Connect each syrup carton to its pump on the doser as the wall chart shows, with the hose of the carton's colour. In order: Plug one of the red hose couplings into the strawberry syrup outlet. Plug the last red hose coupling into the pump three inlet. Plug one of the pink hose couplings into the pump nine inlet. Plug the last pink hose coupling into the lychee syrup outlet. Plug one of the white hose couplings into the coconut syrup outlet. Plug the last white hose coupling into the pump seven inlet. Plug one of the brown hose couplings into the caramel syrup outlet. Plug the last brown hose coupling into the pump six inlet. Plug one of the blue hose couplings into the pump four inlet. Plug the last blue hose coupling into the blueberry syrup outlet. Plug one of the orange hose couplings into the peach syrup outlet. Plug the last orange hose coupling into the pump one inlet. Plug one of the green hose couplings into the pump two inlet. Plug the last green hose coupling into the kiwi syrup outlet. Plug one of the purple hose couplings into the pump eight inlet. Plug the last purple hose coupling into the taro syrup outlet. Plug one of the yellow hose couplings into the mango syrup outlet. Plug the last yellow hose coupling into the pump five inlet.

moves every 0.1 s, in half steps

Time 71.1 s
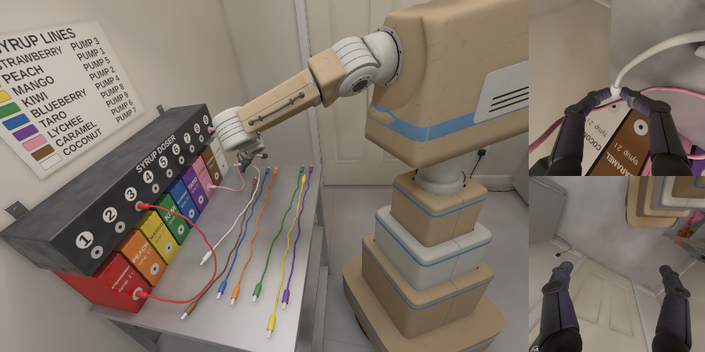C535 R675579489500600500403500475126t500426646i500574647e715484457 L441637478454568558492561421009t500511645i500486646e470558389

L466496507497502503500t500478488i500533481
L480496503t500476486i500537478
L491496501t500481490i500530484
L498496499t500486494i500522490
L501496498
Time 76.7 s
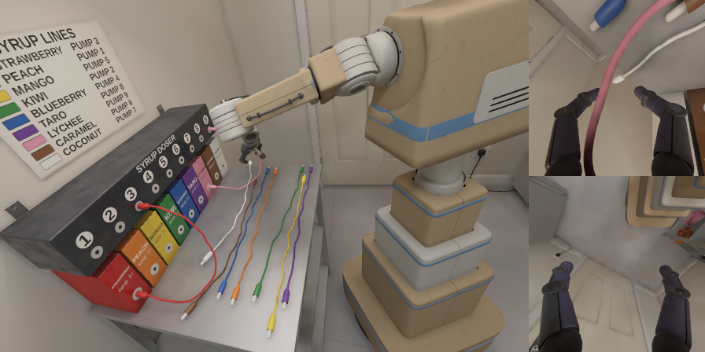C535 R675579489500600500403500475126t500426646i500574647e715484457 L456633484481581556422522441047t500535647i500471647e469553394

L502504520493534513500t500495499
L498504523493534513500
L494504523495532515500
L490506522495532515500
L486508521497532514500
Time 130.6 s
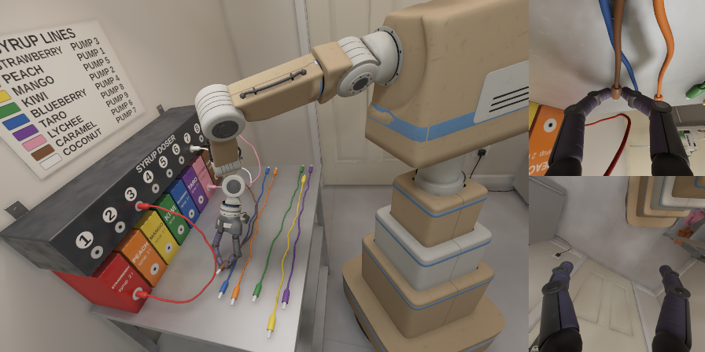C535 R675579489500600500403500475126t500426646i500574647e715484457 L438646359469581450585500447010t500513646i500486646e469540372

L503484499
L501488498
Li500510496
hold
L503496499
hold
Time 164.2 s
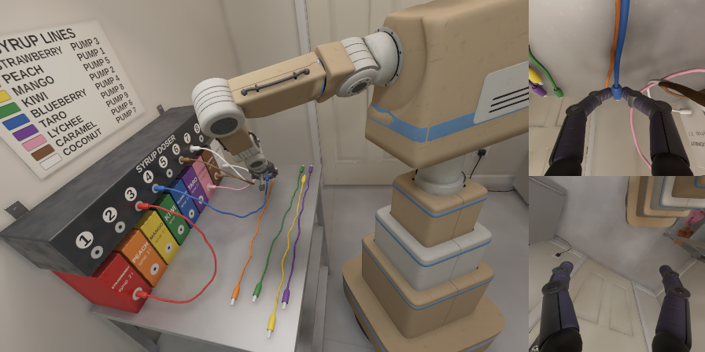C535 R675579489500600500403500475126t500426646i500574647e715485457 L474637445501581559400500501009t500513646i500488646e469536369

L581458475501494498500e508478471
L584462472501494496500
L573470475504492495500t500482491i500526486
L547482474502488494500t500479489i500530483
L518492472500484494500t500480490i500529484
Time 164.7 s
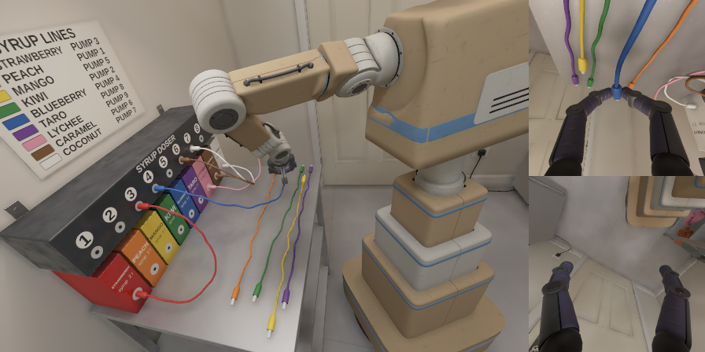C535 R675579489500600500403500475126t500426646i500574647e715485457 L491630439498580560400504492008t500513646i500488646e471532364

L486504457500476494500t500485494i500522490
L463510436500470494500
L460508414500470494500
L468504398498470495500t500485493
L474498393498470495500
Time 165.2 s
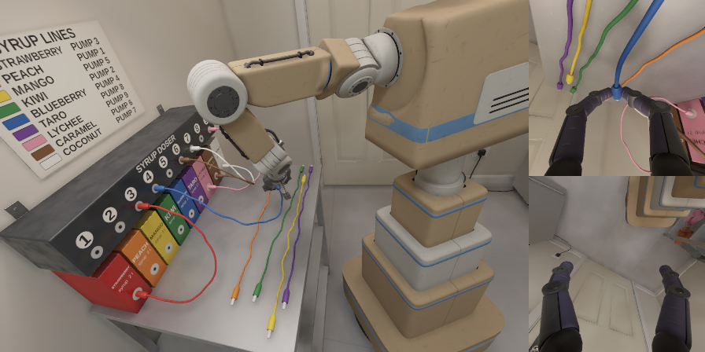C535 R675579489500600500403500475126t500426646i500574647e715485457 L483632418487581557406509466009t500513646i500488646e474526359

L474494393498468495500
L465488401499466496500t500483492i500524488e520474473
L453484411499464496500t500485493i500522489
L438482440499464497500
L424482463499462497500
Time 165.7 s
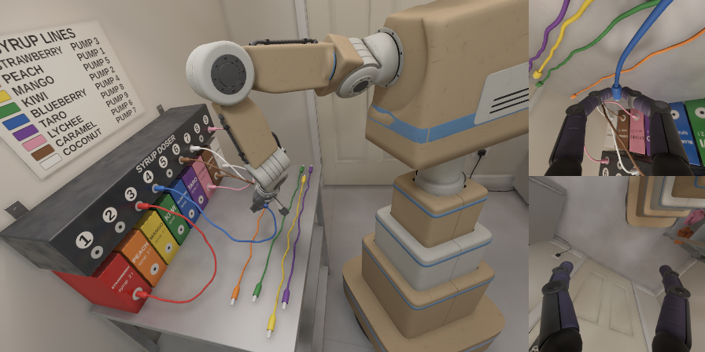C535 R675579489500600500403500475126t500426646i500574647e715485457 L470629396474583550422512438009t500513646i500488646e479518354

L410482490501460498500
L404484509502460501500
L397488521502460501500
L395496529502460501500t500482491i500526486
L398508530501460503500t500479489i500530483
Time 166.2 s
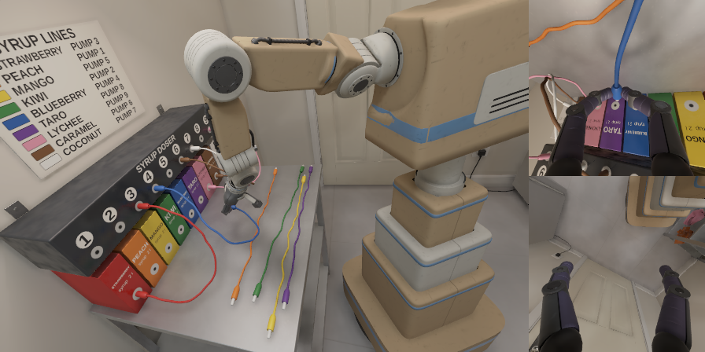C535 R675579489500600500403500475126t500426646i500574647e715485457 L442627400458582539449514415009t500513646i500488646e478515356

L402518531501462504500t500476487i500534479
L409528529501464504500t500473485i500538476
L417534526499466502500t500471482i500541471
L434530519499474502500t500470481i500542469
L452522515499484502500i500542470
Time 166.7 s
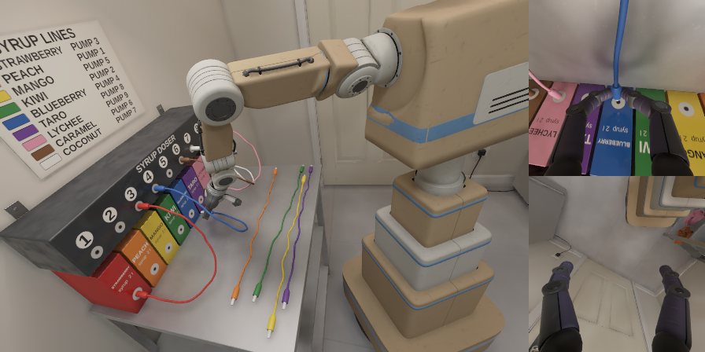C535 R675579489500600500403500475126t500426646i500574647e715485457 L420635406448581526475514404007t500512645i500488646e472527363

L467514510499492502500
L480506503499496502500
L493502502t500473484i500540473
Lt500478488i500533480
L502498501t500484493i500526487
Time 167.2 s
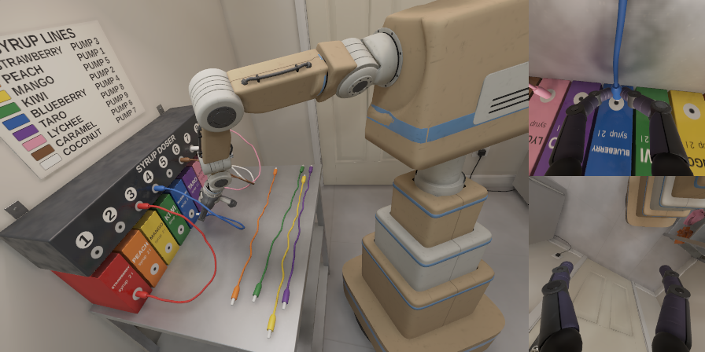C535 R675579489500600500403500475126t500426646i500574647e715485456 L415637407446581524477514404008t500512645i500488646e471531366

Lt500487494i500522490
Lt500486494
hold
hold
hold
L494496500499504497500
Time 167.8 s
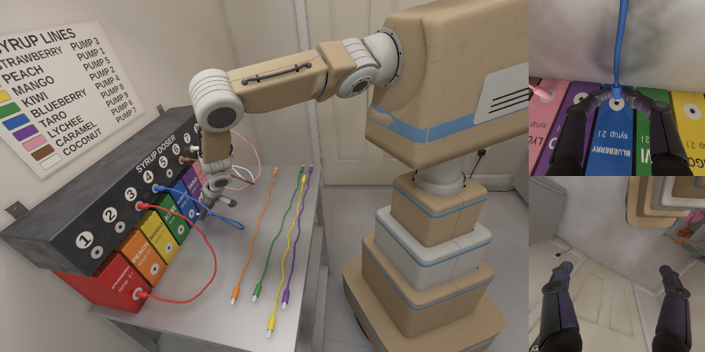C535 R675579489500600500403500475126t500426646i500574647e715485457 L415637407446581524477514404009t500513646i500488646e471532366

L484494503499508496500
L480494503
L482494504501502498500
L482494504
L483496505
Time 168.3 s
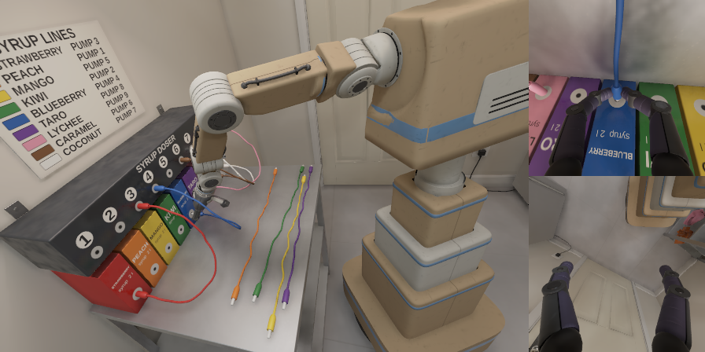C535 R675579489500600500403500475126t500426646i500574647e715485457 L410637408449582526474514405009t500513646i500488646e470533367

L484496503
L486496504
L486496504t500482491i500526486
L487496502t500479489i500530483
L489496500t500476487i500534479
